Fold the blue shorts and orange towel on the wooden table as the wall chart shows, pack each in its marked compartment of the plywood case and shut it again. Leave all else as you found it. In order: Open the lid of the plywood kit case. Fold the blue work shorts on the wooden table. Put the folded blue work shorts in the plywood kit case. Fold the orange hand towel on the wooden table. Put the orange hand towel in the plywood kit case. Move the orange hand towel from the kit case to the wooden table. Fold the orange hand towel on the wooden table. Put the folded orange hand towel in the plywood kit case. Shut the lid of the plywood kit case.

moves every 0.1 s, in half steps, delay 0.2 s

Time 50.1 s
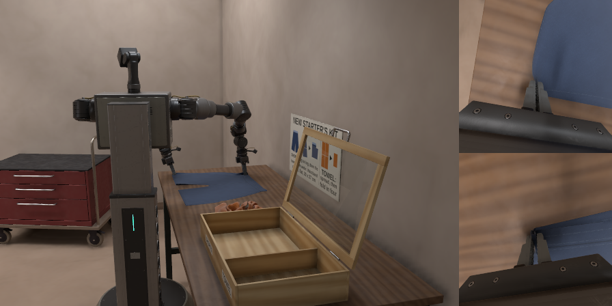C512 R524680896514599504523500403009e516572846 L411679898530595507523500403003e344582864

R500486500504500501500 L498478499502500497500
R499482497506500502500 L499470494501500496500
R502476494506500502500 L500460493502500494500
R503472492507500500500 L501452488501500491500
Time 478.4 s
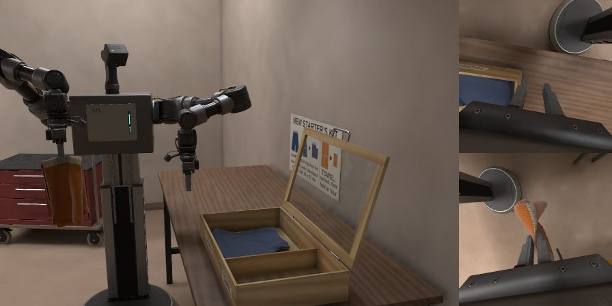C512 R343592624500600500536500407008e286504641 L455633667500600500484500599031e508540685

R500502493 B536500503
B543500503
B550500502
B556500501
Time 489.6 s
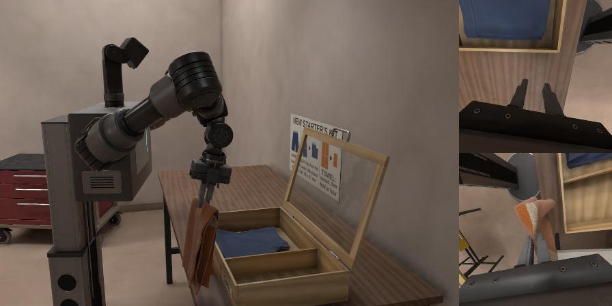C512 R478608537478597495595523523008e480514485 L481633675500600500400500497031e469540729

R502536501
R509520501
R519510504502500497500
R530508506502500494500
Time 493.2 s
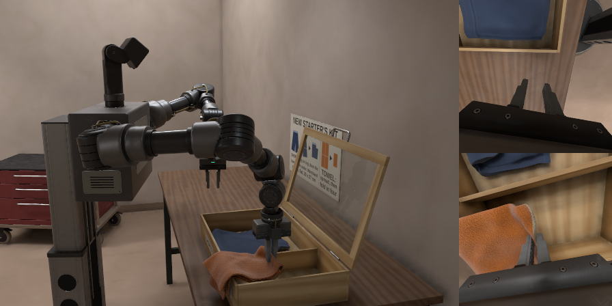C512 R530654549500600500597501523008e501549508 L481633675500600500400500497031e469540729

R500500500
hold
hold
hold
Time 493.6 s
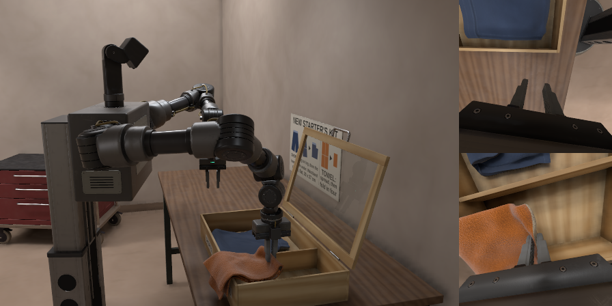C512 R530654549500600500597500523008e501549507 L481633675500600500400500497031e469541729

hold
hold
hold
hold
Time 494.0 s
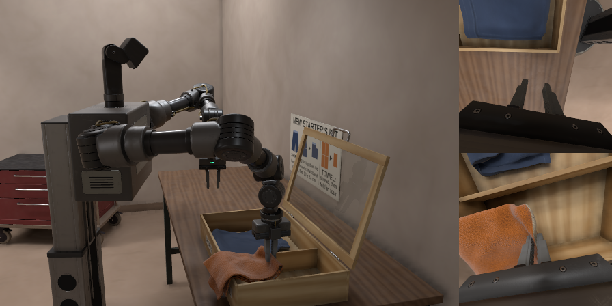C512 R530654549500600500597500523008e501549507 L481633675500600500400500497031e469541729

hold
hold
hold
hold
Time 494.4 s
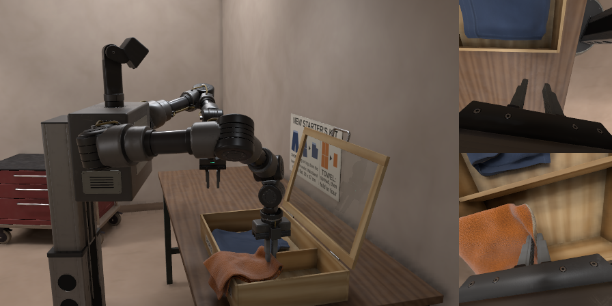C512 R530654549500600500597500523008e501549507 L481633675500600500400500497031e469541729

R511514502
R521528505
R527538507
R529536508
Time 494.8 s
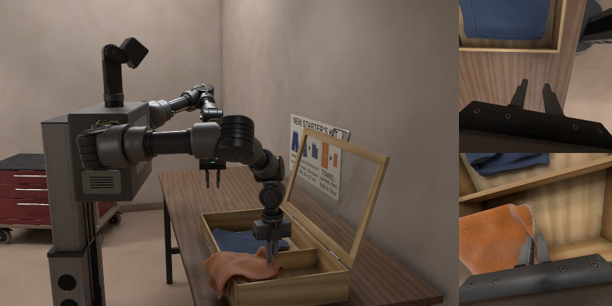C512 R531655550500600500597500523008e501549508 L481633675500600500400500497031e469540729

R527538507499500497500
R527536507e505544518
R525536505
R525534505
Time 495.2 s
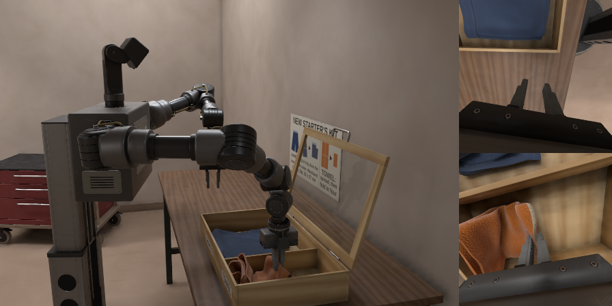C512 R537664551500600500597500523008e503558514 L481633675500600500400500497031e469540729

R530532506
R534526507
R538522509e504540537
R541518511e500538542
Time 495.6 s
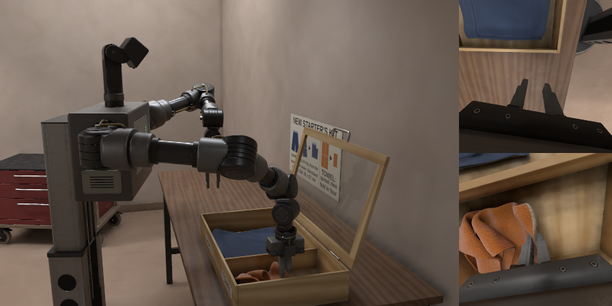C512 R543670552500600500597500523008e504565520 L481633675500600500400500497031e469540729

R541516511e499534548
R543510508
R545508509
R545506509
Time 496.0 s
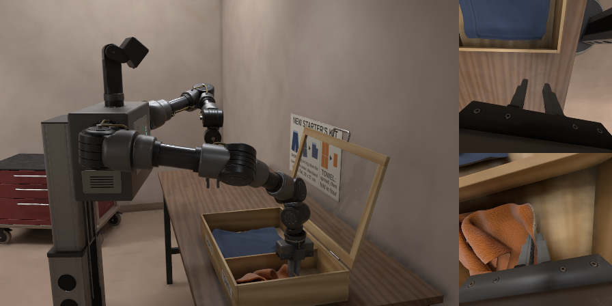C512 R550673554500600500597500523008e504571527 L481633675500600500400500497031e469540729

R536506508
R529502508
R517500504
hold
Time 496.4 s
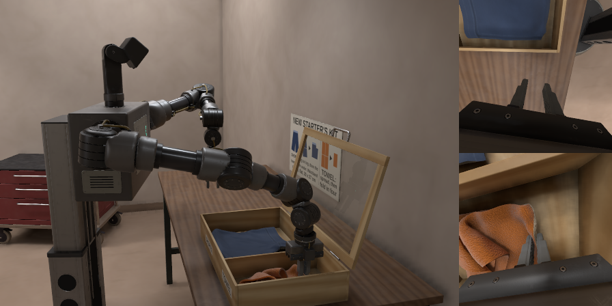C512 R558674556500600500597500523008e502577540 L481633675500600500400500497031e469540729

hold
hold
hold
hold
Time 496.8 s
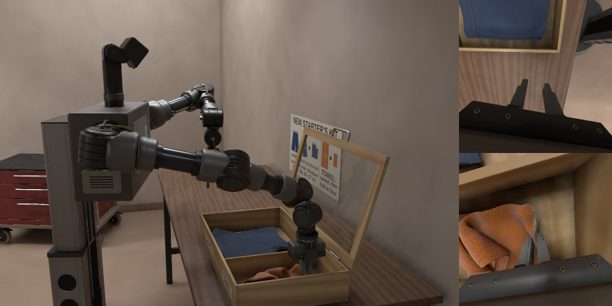C512 R559674556500600500597500523008e501579544 L481633675500600500400500497031e469540729

R502492501501500498500
R503478499501500496500
R503460499503500492500
R504448498502500489500
R504442501502500489500
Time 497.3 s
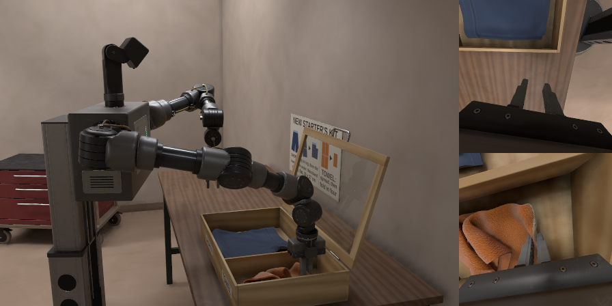C512 R559671556502600500597498523008e502577541 L481633675500600500400500497031e469540729

R503440502503500492500
R505440503503500492500e504460459
R509442501501500491500e499462466
R511442502502500489500
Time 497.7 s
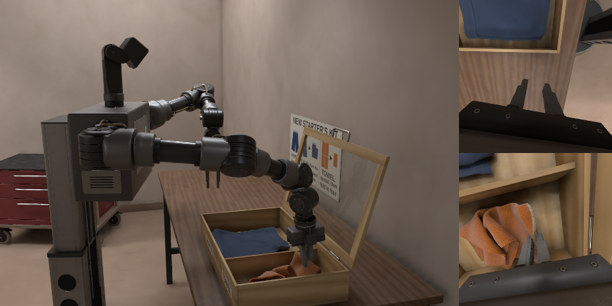C512 R560660557509600502597491523008e504565530 L481633675500600500400500497031e469540729

R512442504503500492500
R513442502503500492500
R512444504501500491500
R512442504501500491500
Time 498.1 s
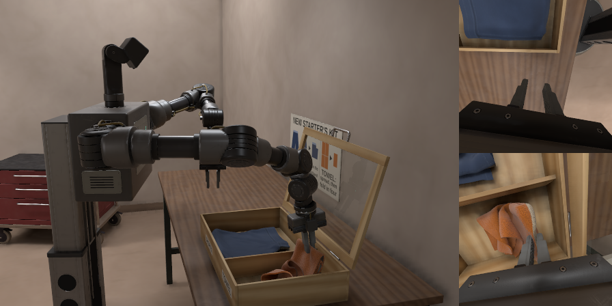C512 R562648557515599504596485523008e504557524 L481633675500600500400500497031e469540729

R512442504503500492500
R513442502503500492500
R512444501502500494500
R511444502502500494500
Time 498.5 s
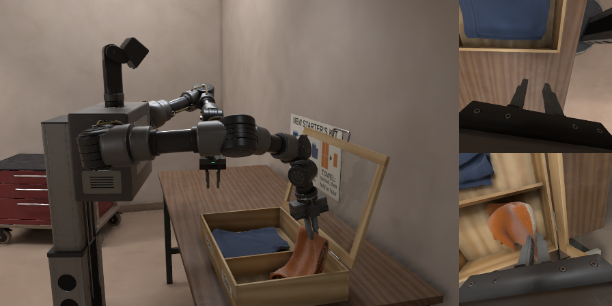C512 R565637558520598505595479523008e503550521 L481633675500600500400500497031e469541729

R512444504501500496500
R512442504501500496500
R511442502501500496500
R511442502501500496500
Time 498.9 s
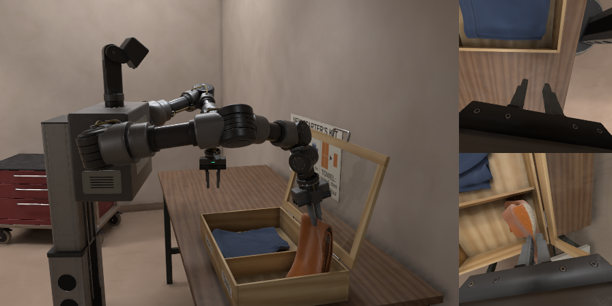C512 R567626558524597506594476523008e502543520 L481633675500600500400500497031e469540729

R511444502501500496500
R509452501
R506466502
R503482502501500498500
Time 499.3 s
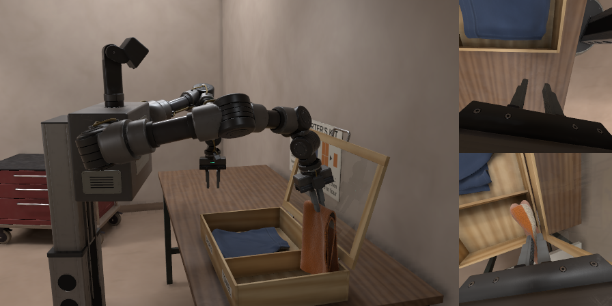C512 R569615559526596506594473522008e501537521 L481633675500600500400500497031e469540729

hold
hold
hold
hold
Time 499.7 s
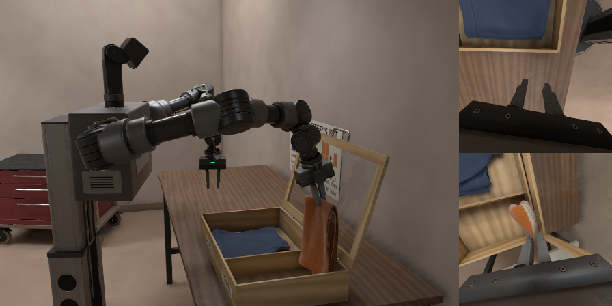C512 R570611559527596506594473522008e501534521 L481633675500600500400500497031e469540729

hold
hold
hold
hold
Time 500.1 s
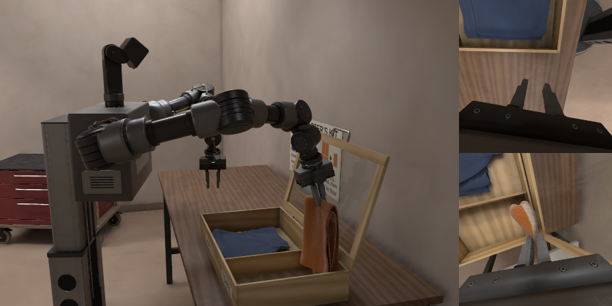C512 R570611559527596506594473522008e501534521 L481633675500600500400500497031e469540729

hold
hold
hold
hold
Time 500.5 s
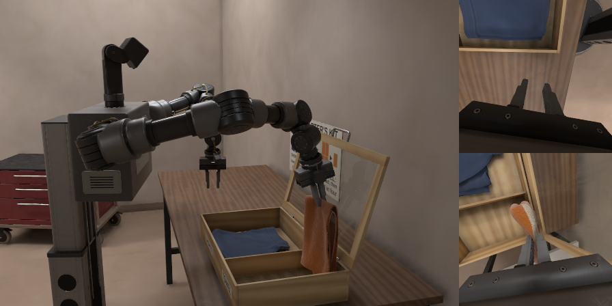C512 R570611559527596506594473522008e501534521 L481633675500600500400500497031e469540729

hold
hold
hold
hold
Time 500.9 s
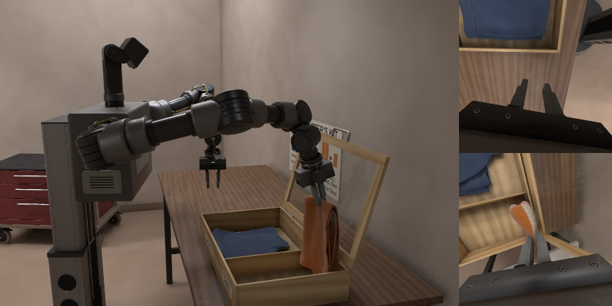C512 R570611559527596506594473522008e501534521 L481633675500600500400500497031e469540729

hold
hold
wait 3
R503508499
R504518501499500497500
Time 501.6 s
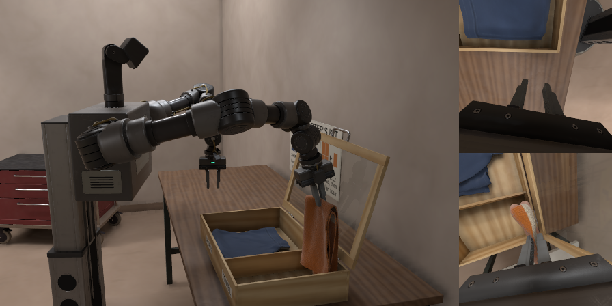C512 R570611559527596506594473522008e501534521 L481633675500600500400500497031e469540729

R504530501
R504538501501500496500
R497540498
R488534496
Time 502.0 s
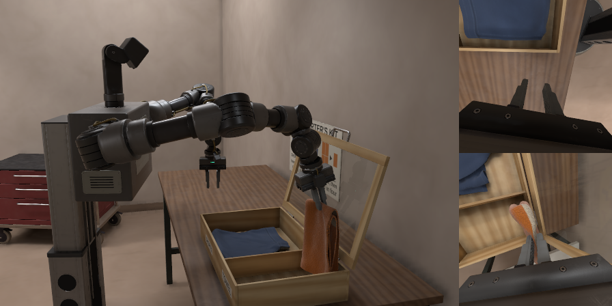C512 R571616559528596506593472522008e501536521 L481633675500600500400500497031e469540729

R475530495
R468528493
R464526492
R465526491
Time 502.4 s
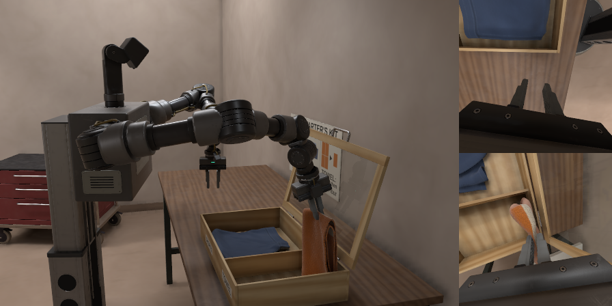C512 R568623559529596506593471522008e502540518 L481633675500600500400500497031e469540729

R464526492502500501500
R464528492
R464528492501500503500
R464528492
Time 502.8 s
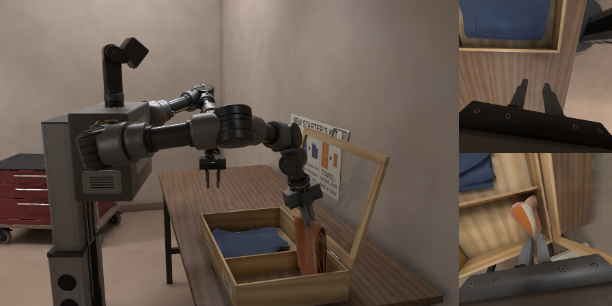C512 R560629557528596507593471522008e501543509 L481633675500600500400500497031e469541729

R465526491
R465528491499500502500
R465528491
R465528491498500503500
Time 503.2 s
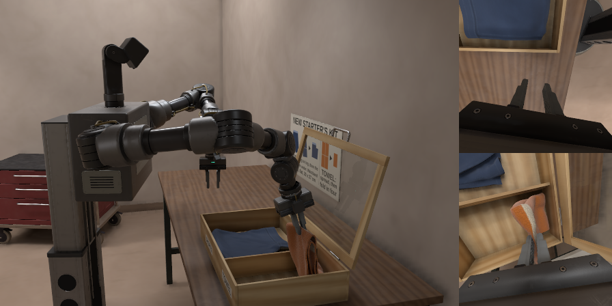C512 R554634555527596507593472522008e500545506 L481633675500600500400500497031e469541729

R466530493499500504500
R466530493
R467532492501500503500
R465532491499500504500
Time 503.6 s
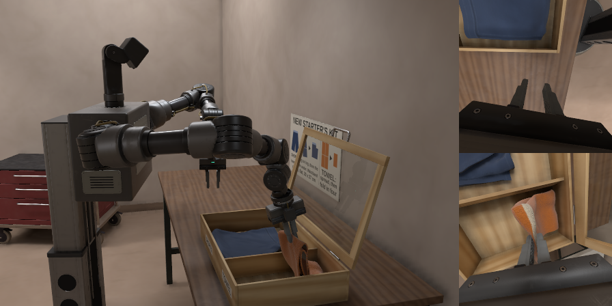C512 R547640554525597506594474522008e500547503 L481633675500600500400500497031e469541729

R467530492499500504500
R466530493499500504500
R467530492499500504500
R467530492499500504500
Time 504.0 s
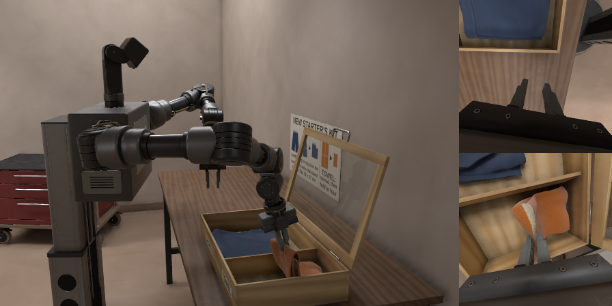C512 R539647552522597506595477522008e499552499 L481633675500600500400500497031e469540729

R467532492498500506500
R466532493498500506500
R467532492498500506500
R466532493497500508500
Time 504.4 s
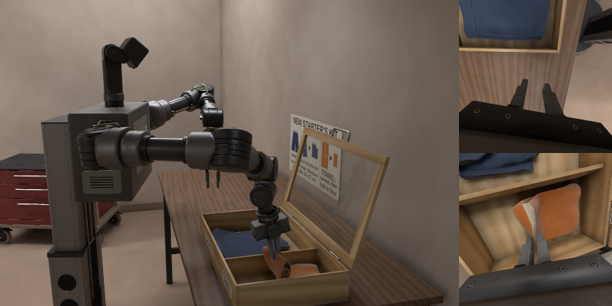C512 R534653550519598505595480522008e499555498 L481633675500600500400500497031e469540729

R467532492499500509500
R467532492499500509500
R467532492499500509500
R466532493499500509500
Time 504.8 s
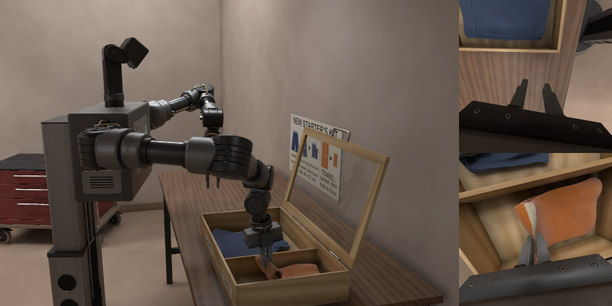C512 R527659549515599504596485523008e499559497 L481633675500600500400500497031e469541729

R467530492496500509500
R467532492498500511500
R468534493496500512500
R468534493496500512500
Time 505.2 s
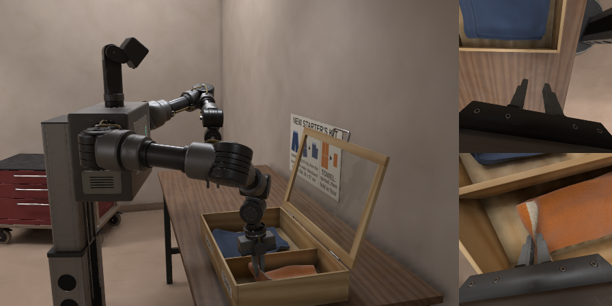C512 R520665547509600502597491523008e499563496 L481633675500600500400500497031e469540729

R466532493496500512500
R465526491499500509500
R470518491
R473510493
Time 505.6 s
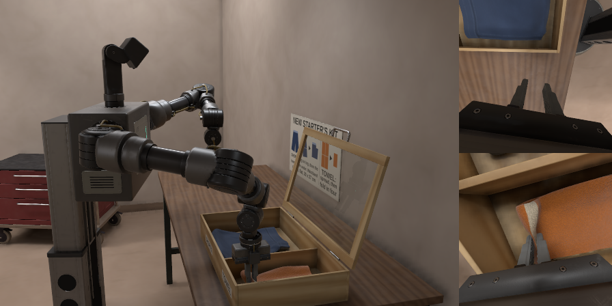C512 R513673546501600500597499523008e498569497 L481633675500600500400500497031e469540729

hold
R494504498
hold
hold
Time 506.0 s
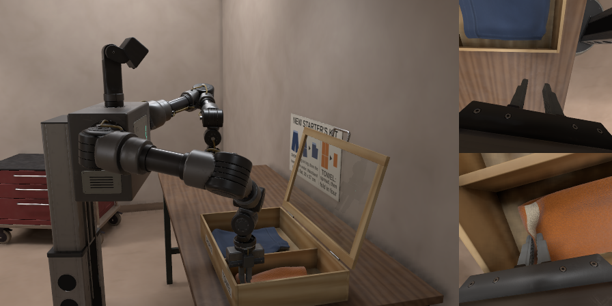C512 R510674545501600500597499523008e498570496 L481633675500600500400500497031e469540729

hold
R498496499501500496500
R500492500502500487500
R500488500505500479500
R500486500507500473500
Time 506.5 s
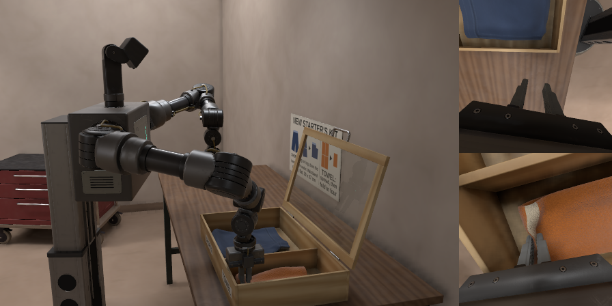C512 R510673545503600500597497523008e497570494 L481633675500600500400500497031e469541729

R501486498508500471500
R500486500508500471500e487500469
R500492500505500482500e493498483
hold
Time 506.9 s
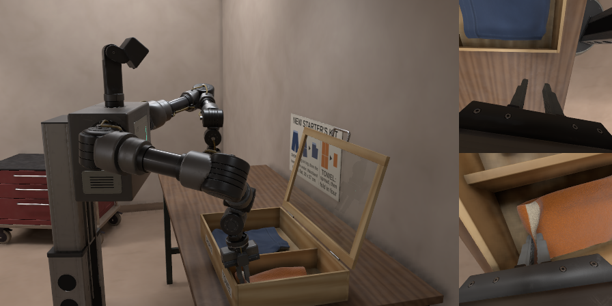C512 R510671545518598504596481523008e495570490 L481633675500600500400500497031e469541729

R500500500499500497500
hold
hold
hold
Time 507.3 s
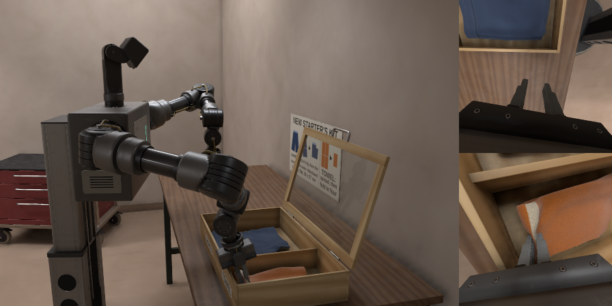C512 R510670545526596506594473522008e494569488 L481633675500600500400500497031e469540729

R500498500501500498520
hold
hold
hold
hold
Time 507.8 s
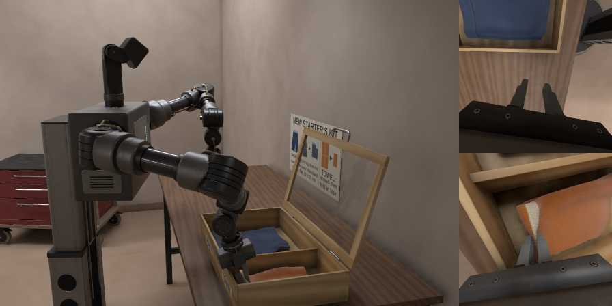C512 R510670545527596506594472522017e494569488 L481633675500600500400500497031e469540729

R498496499
R498492499500500500504
R496482499
R494474498500500500504
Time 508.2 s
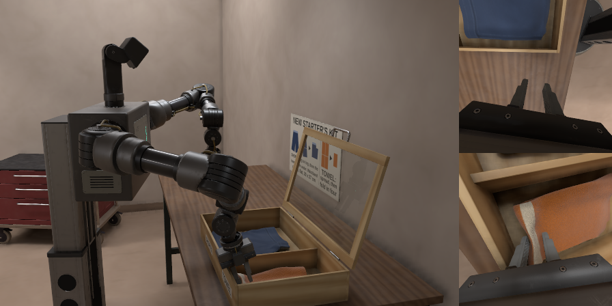C512 R510669544527596506593472522032e494569487 L481633675500600500400500497031e469540729

R491466499
R491458499
R494454498
R498448499499500502504
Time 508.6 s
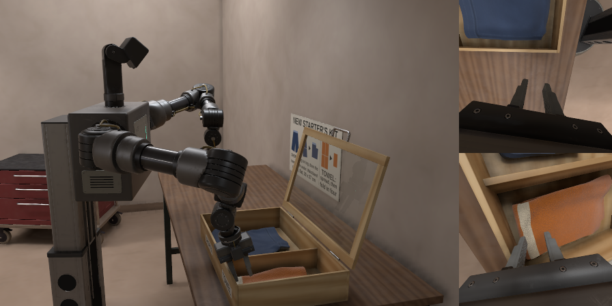C512 R508663544527596507593472522036e494564487 L481633675500600500400500497031e469540729

R503430502
R508412506500500500500
R513406509501500496500e494420501
R519406511502500494500e493422507
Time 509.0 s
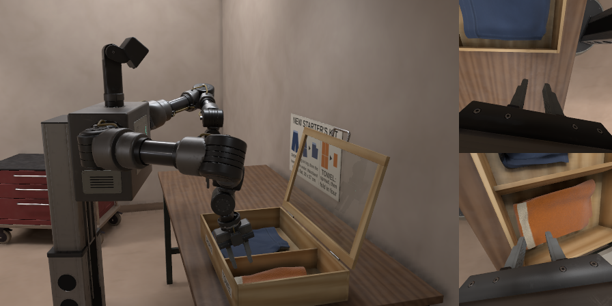C512 R509651544527596506594472522040e494557486 L481633675500600500400500497031e469540729

R527406514500500493500e492424509
R530410516502500494500e488430506
R526426515501500496500
R519446511501500496500
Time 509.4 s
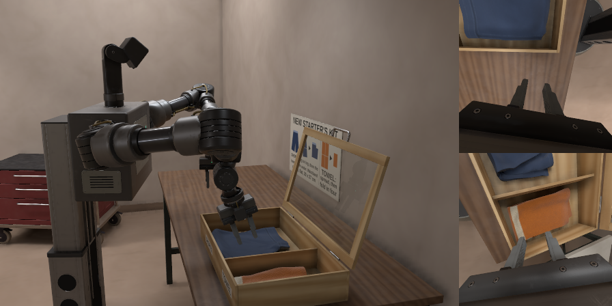C512 R513633547531595507592468522040e493542487 L481633675500600500400500497031e469540729

R510472507
hold
hold
hold
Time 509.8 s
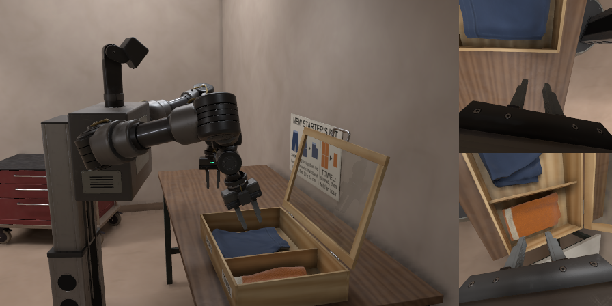C512 R516623549533594508591466522040e491533488 L481633675500600500400500497031e469540729

hold
L500498500
R500492500e499492497 L500490500e500492500
R500478500e499478497 L500478500e500478500
R500460500e498462499 L500462500e500462500
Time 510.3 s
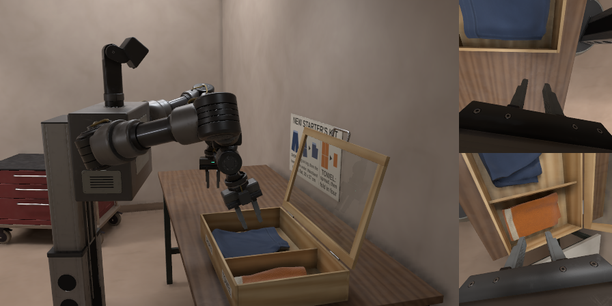C512 R516623549533594508591466522040e491533488 L481633675500600500400500497031e469540729

R498448499e497452498 L498450499e497452501
R498448499e497452498 L498448499e497452501
R498456499e498458499 L500456500e500458500
R500460500e500460500 L500460500e500460500
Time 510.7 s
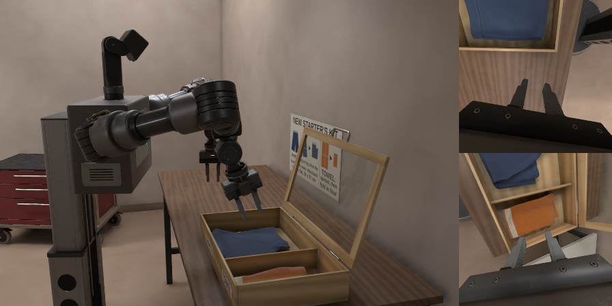C512 R516615549533594508591466522040e491526488 L481625675500600500400500497031e469534729

R502464501e500462500 L500464500e500462500
R502464501e500464500 L500464500e500464500
R500464500e501464498 L500464500e500464500
R498462499e501462498 L498462499e502464501
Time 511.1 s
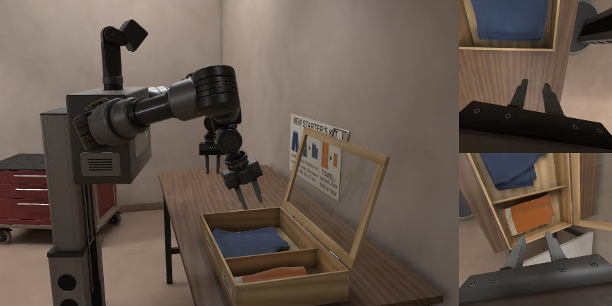C512 R516607549533594508591466522040e491518488 L481617675500600500400500497031e468525729

R498458499e500458500 L497458501e500458500
R500460500e500458500 L499460502e500458500
R500460500e500460500 L500460500e500460500
R500466500e503464499 L500466500e503466499
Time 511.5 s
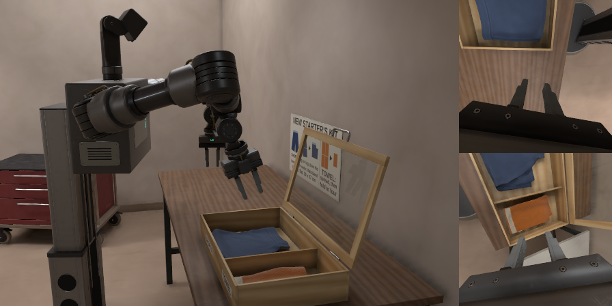C512 R516599549533594508591466522040e491510488 L481609675500600500400500497031e469518729

R500478500e504476501 L500478500e506474499
Re503490499
hold
hold
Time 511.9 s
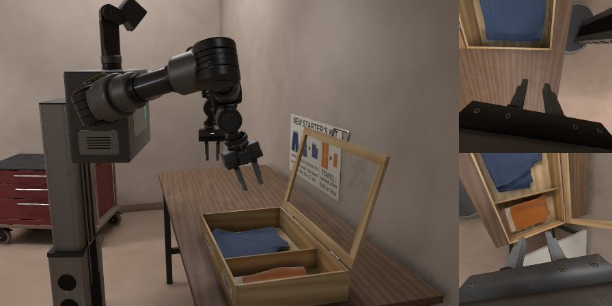C512 R516593549533594508591466522040e491503488 L481603675500600500400500497031e469511729

hold
hold
R514492512502498497500 L499500504500500500503
R531484526503498492500 L499500512500500500511
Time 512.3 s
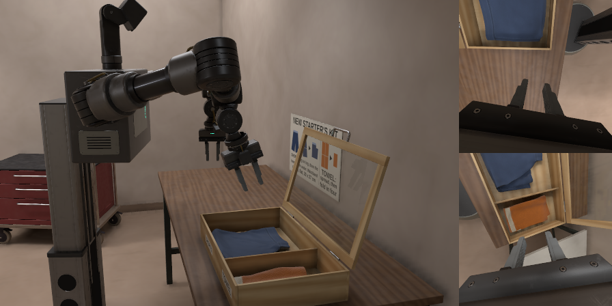C512 R516593549533594508591466522040e491503488 L481603675500600500400500497031e469511729

R551474542506498487500 L498504520
R563468556506498485497 L498504528500500500511
R573464563507496483500 L497506532
R573462563508496481497 L497504532500500500508
